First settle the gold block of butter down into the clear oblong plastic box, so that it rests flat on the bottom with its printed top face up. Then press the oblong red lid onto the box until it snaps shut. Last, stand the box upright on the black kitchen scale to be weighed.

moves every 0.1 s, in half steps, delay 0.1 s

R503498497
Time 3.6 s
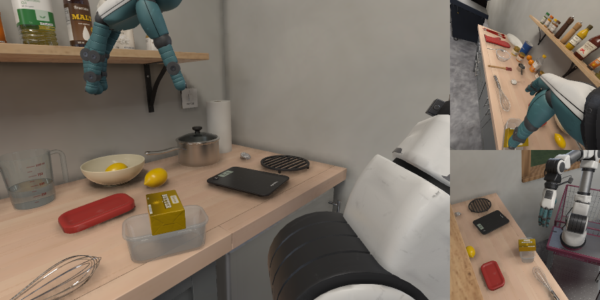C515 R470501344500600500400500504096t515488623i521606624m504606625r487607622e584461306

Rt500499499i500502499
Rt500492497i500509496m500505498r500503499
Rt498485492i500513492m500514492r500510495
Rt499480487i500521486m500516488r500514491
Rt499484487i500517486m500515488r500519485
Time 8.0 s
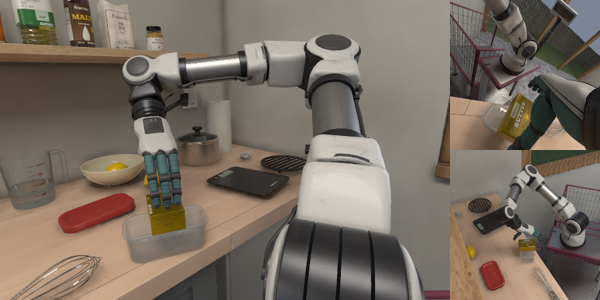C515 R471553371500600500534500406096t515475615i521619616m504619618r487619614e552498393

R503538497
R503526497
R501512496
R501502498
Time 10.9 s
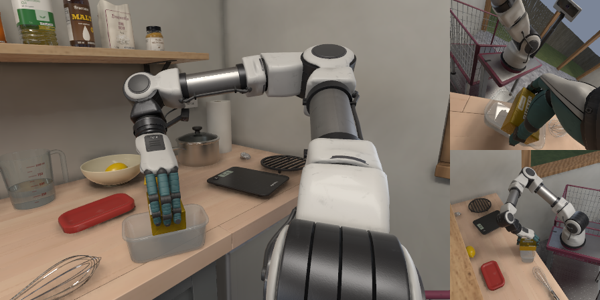C515 R471558371500600499534499406096t515491624i521607624m504602626r488602621e552500395

R502506501t499508502i500493503m500498501r500497501
Rt501501500i500501500m500501500r500501500
Rt501499500i500503499m500502500r500502500
Rt501497499i500504498m500504499r500504500
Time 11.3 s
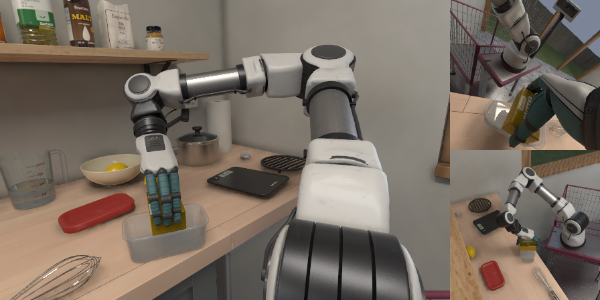C515 R471559371500600498534498406096t514490624i521608623m504603626r488603621e552500395

Rt500493497i500509494m500510496r500510497
Rt500486492i500514489m500515492r500512494
Rt503486490i500515486m500511493
Rt499491493i500505494r500507495
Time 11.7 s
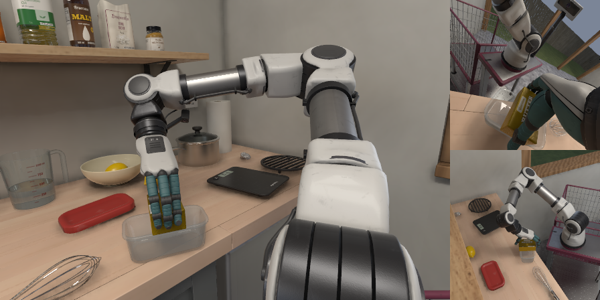C515 R471559371500600500534500406096t515477618i521620617m504616620r488614617e552500395

Rt499499499i500497502
Rt498503502
Ri500496504
Rt500502501
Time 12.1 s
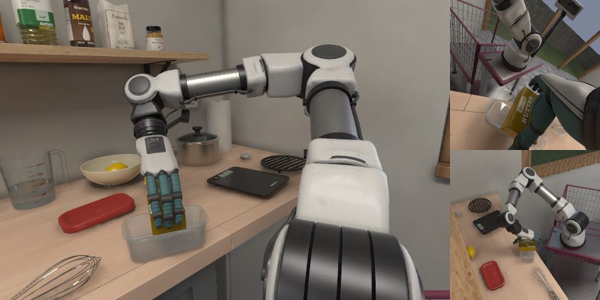C515 R471559371500600500534500406096t515474615i521620615m504619617r487619614e552500395

hold
hold
R501500496
R501508496
R502510499
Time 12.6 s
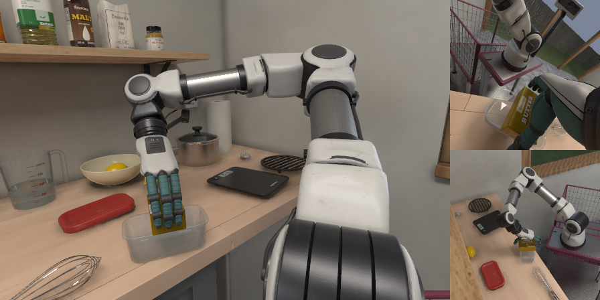C515 R471560371500600500534500406096t515475616i521619617m504619617r487620614e552500395

hold
hold
hold
Rt500507505i500486508m500489508r500488507
Rt500511507
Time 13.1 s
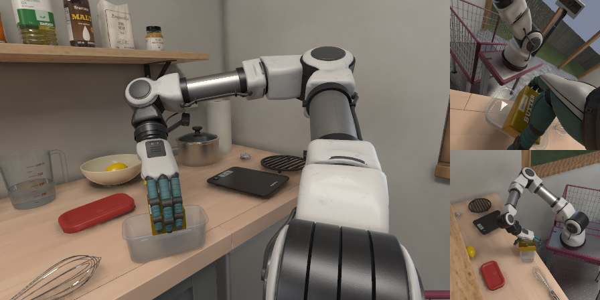C515 R471561371500600500534500406096t515475616i521619617m504619617r487620614e552501395

Ri500485507m500487506r500489506
Ri500497501m500486502r500489502
Rt501511504i500494502m500498500r500493501
Rt501521506i500489504m500499500
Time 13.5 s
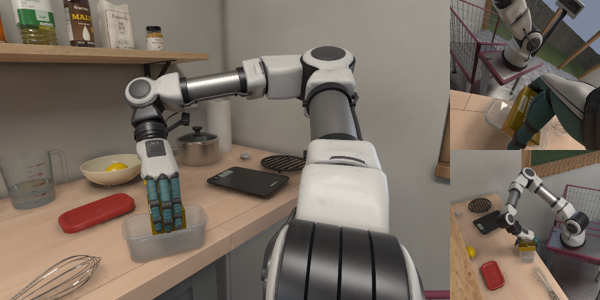C515 R471561371500600500534500406096t514480620i521610622m504601626r488603621e552501395

Rt501531507i499483505m500498500
Rt501532506i499481505
R501496496i499481505m500496501
R501492496m500496501r500496501
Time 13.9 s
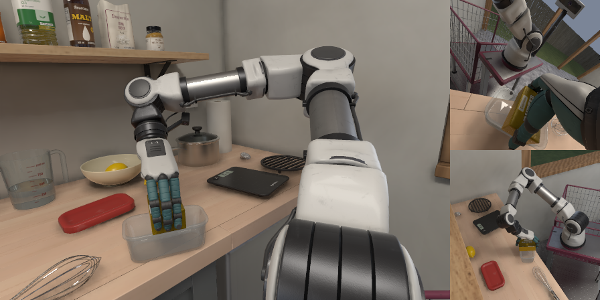C515 R471561371500600500534500406096t514488623i521608623m504601625r488601621e552501395

R503486497t501523504m500495501r500495501
R503476497
R503478497i499480505r500495501
R502486499
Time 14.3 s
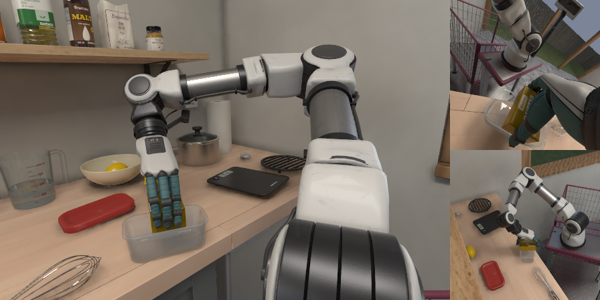C515 R471559371500600500534500406096t515490623i521608623m504601626r487601622e552500394

R502492499
hold
hold
R501496498500514500500
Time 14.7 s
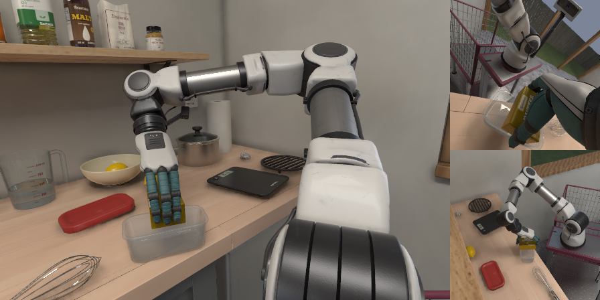C515 R471558371500600500534500406096t515489623i521607624m504601626r487600622e552499394

R501496496500530500500
R501496496500548500500
R501496496499562502500t499523504i500483505
R501494496501568502500
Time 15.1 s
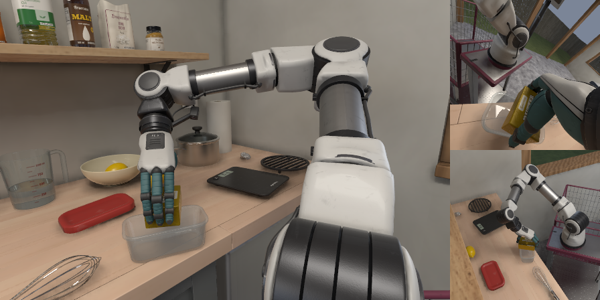C515 R470558371500600500508500400096t515489623i521607624m504601626r487600622e557497391

R502494494500572500500
R499496496500572500500t500525504i499481504m500491500r501494501
R499498496499574502500
R499496496501572502500
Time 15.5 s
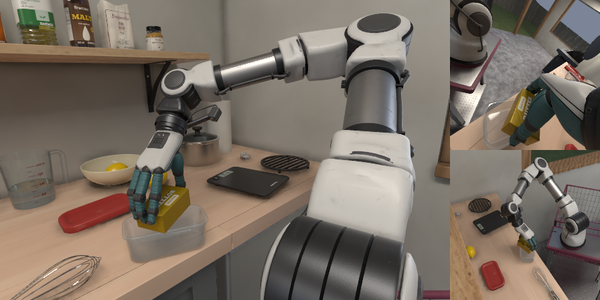C515 R470558370501600500457500410096t514491624i521604625m504600626r488600622e569490381

R501496496501572502500
R502498494501570502500
R501498496502564501500
R501496496502552501500
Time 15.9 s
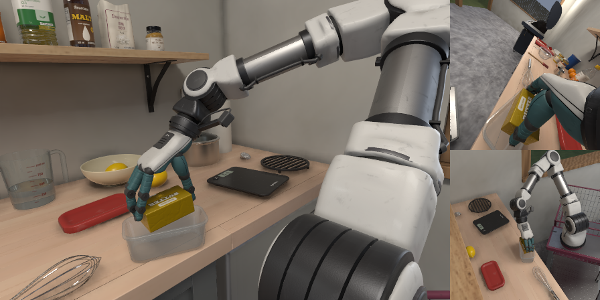C515 R470558370500600500417500444095t515491624i520603625m504600626r488600622e577479364

R501496496500536500500
R503496497499518502500t499524503i500483503
R501496498
R502496499502500501500
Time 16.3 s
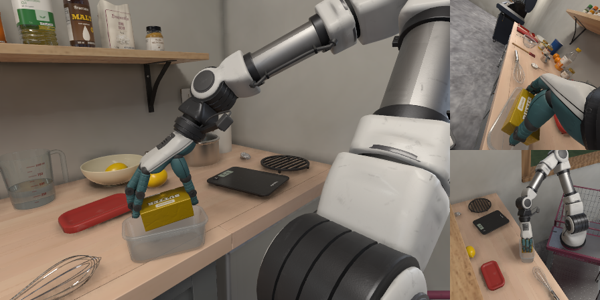C515 R470558369500600500407500464094t515492624i521603625m504600626r488600622e578471353

hold
R503498497
R501512496
R501528498t498522503m501491500r500494501
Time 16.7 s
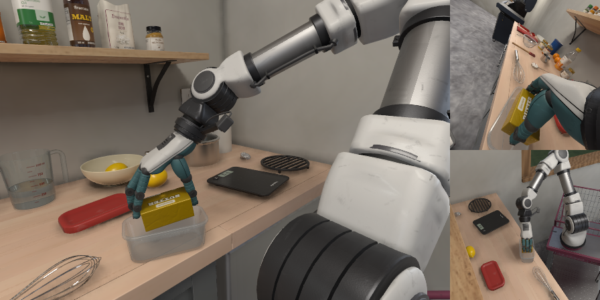C515 R470558369500600500407500464093t515493624i521602625m504600626r488600622e578471353

R502538499
R503544497
R501538496500498500500
R501530498
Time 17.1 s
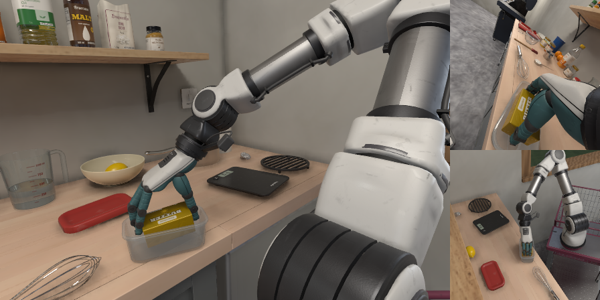C515 R470568369500600500407500463093t514492624i521602625m504599626r488600622e576473357

R502520499
R503516497
hold
R503502497t500522503i500486503r500494501
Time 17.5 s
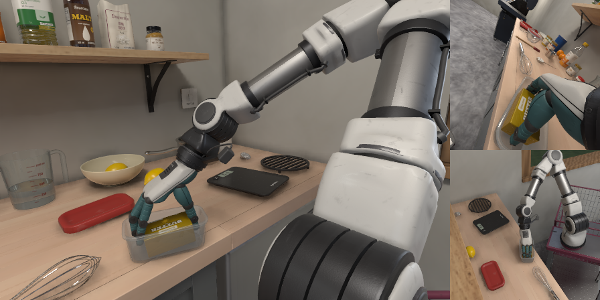C515 R469572369499600500407499463093t514492624i521602625m504599626r488599622e575474361

hold
hold
R503504497t500510502i500493502m500496500r500497501
Rt500499500i500499500m500499500r501500500
Rt500498500i500501500m500502500r500502500
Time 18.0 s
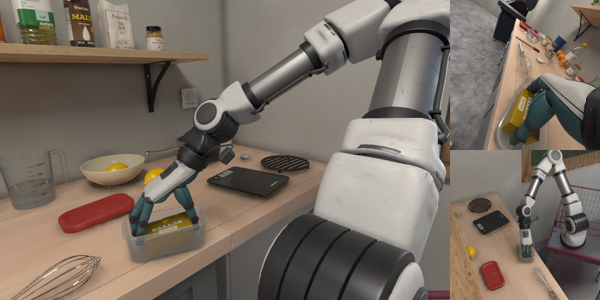C515 R470572369499600500407499463094t514492624i521603625m504599626r487599622e575475361

Rt500498499i500503499m500504500r500504500
Rt500498500i500504499m500507500r500507499
Rm500506499r500507498
Rt501499500i501498501r500504499
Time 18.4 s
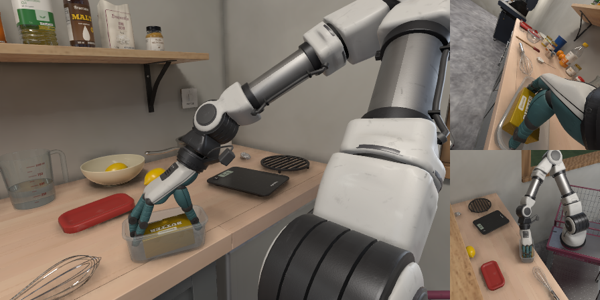C515 R469573369499600500407499463096t514487622i521610622m504606626r488606622e575475361

Ri501497501m500501499
Rt502500500i501497501
hold
R501486498
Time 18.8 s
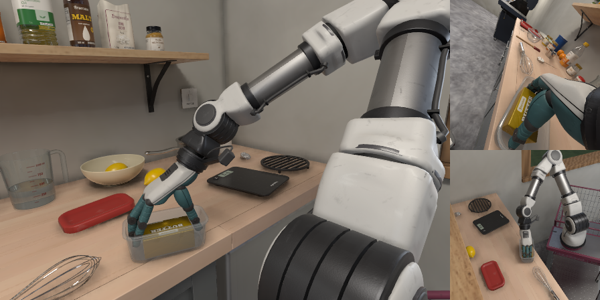C515 R470573369500600500407500463096t515487623i521609623m504608625r488608621e575475361

R501468498t499500500i500498500e500486479
R502452499t499500500i500498500e505482470
R503440497i499500500e511486468
R498428499500498500500i500501500e514492475
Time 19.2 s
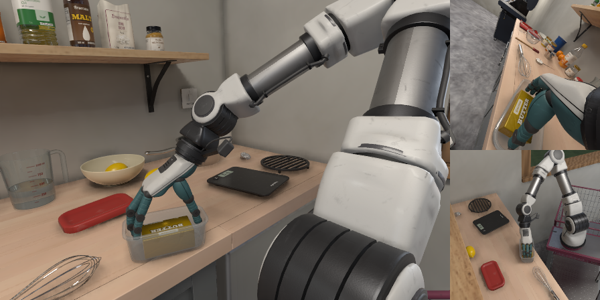C515 R470568369500600500407500463096t515487622i521606623m504608625r488609621e575472357

R493416504500492500500
R482430513500476500500
R463464527500456500500
R450492537498444501500
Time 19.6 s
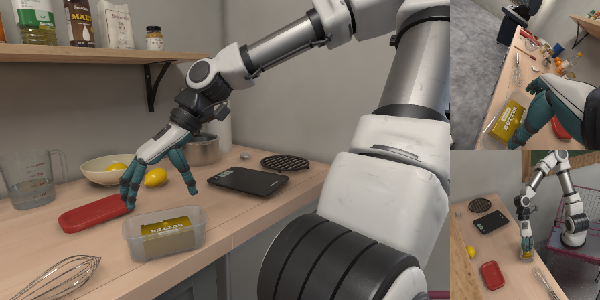C515 R468552371500600501410500455096t515487622i521607623m504608625r488609621e576472355

R447502539498440501500
R447504539500438500500
R445504538500438500500
R445506540500438500500
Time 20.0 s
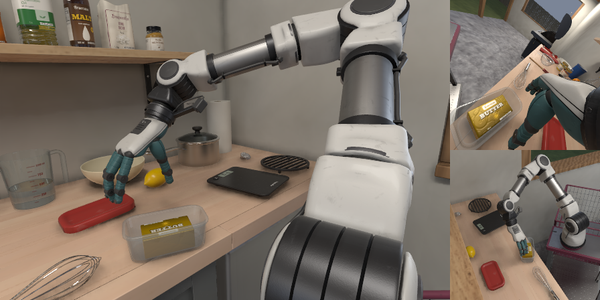C515 R456552379499600499437499422096t515487622i521607623m504608625r488609621e562484380

R447508539500440500500
R448510537500440500500
R447514539500440500500
R447516539500438500500
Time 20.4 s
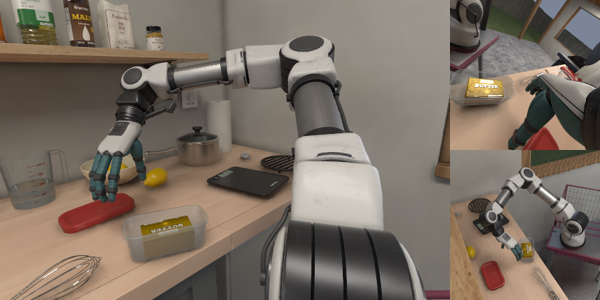C515 R443555389500600498484498401096t515487622i521607623m504608625r488609621e533500399

R447518539500438500500
R445520538500440500500e376532510
R447522539501442498500e375502486
R448520537502440499500e374492474
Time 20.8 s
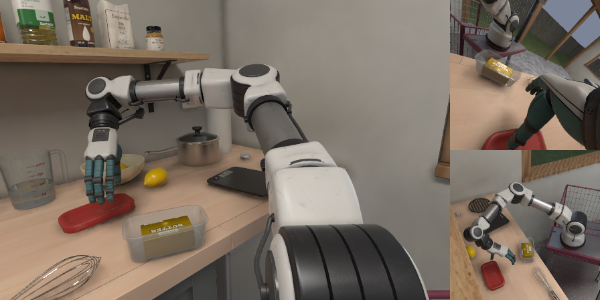C515 R430560397501600497529497404096t515487622i521607623m504608625r488609621e507507401

R450518535502442501500e386496469
R458514531502450501500e401500469
R470508523502464501500e430500475
R483502514502480501500e459500484
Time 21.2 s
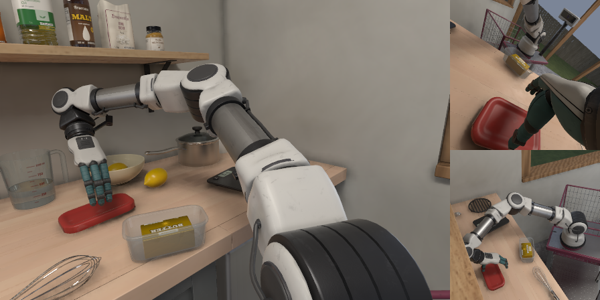C515 R421564404502600497561496421096t515487622i521607623m504608625r488609621e490507396

R494500507502492501500
hold
R503496497
hold
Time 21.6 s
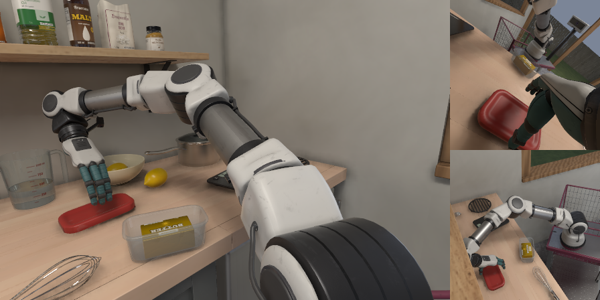C515 R419565406502600497568496427096t515487622i521607623m504608625r488609621e485507393

R502504499t500492496i500508496m500507496r500507495
R502522499
R502536499t500494496
R502542499r500502499
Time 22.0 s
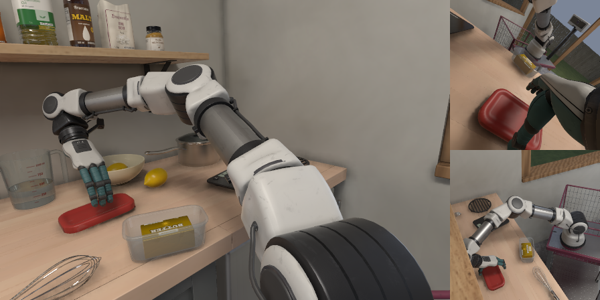C515 R419568406502600498568497427096t515481620i521613621m504613622r488614617e485508394

R502540499
R502532499
R502518499
R502506499
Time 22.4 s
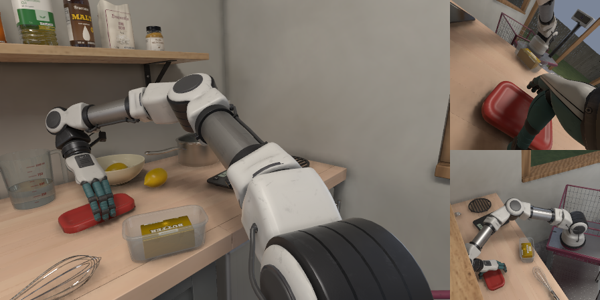C515 R419577406502600498568497427096t515479618i521615619m504615621r488616616e485512396

hold
hold
hold
Rt500510506i500487506m500488505r500488505
Rt500511506
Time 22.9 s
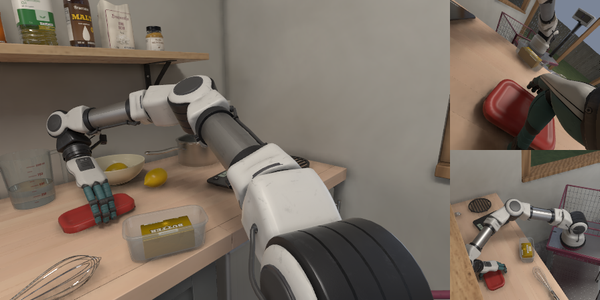C515 R419578406502600498568497427096t515479618i521614620m504614621r488615617e485513396

Rt500511505i500487504m500489503r500489504
Rt500512502i500491501m500493501r500492501
Rt500499500i500498501m500495500
Rt500499500i499497501m500499500r500493500
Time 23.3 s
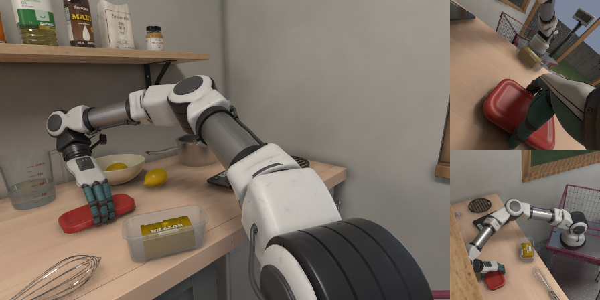C515 R419578406502600498568497427096t515489623i522601625m504602625r488602622e485513396

Rt500504501i499494501m500499500r500499500
Rt500514503i500491501m500498500
Rt500517504m500497500r500499500
Rt500514503i500493501
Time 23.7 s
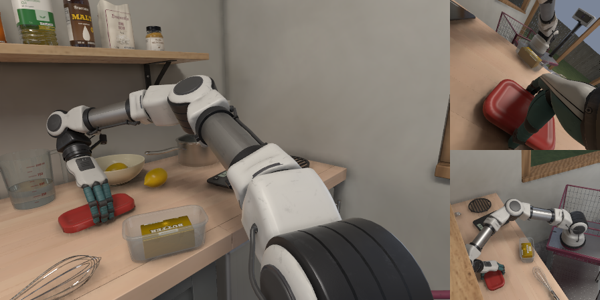C515 R419578406502600498568497427096t515488623i521599625m504600625r487600621e485513396

R503486497t500516504i500488501m500493500
R503468497r500497501
R510446493e505470489
R524426482500504500500
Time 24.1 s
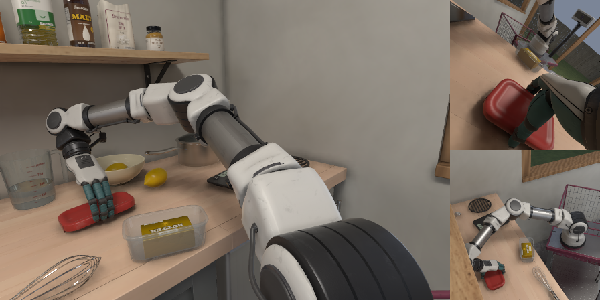C515 R419575406502600498568497427096t515488623i521599625m504599625r487599621e485512396

R542424469499510498500t499518504i500490502r500499500
R561434455497514497500
R574446447497518497500e582438491
R582456441494520498500e590436485
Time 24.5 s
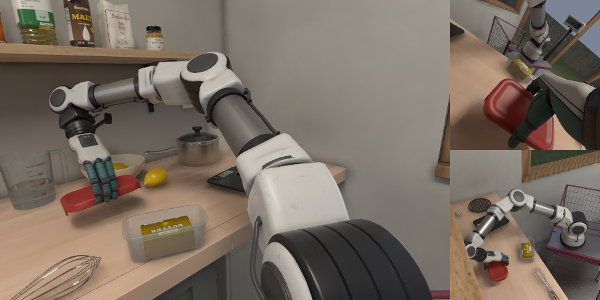C515 R427561400503600497563495423096t515489623i521599625m504599625r487600621e495500394

R584470439494520498500
R587484438495520496500
R590492435495520496500
R590494435494520498500e593454467
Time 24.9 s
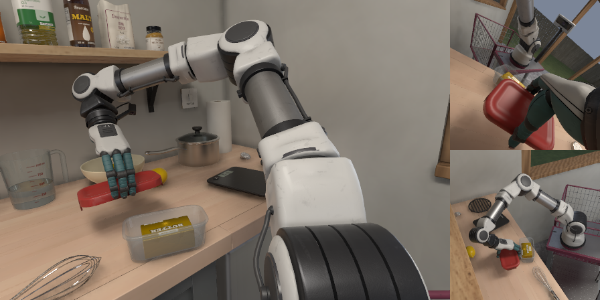C515 R444555388505600494552492415096t515489623i521599625m504599625r487600621e515488390

R587494438494520498500e586456461
R584496439492520498500e581460457
R571502450494516498500
R545512467496510499500
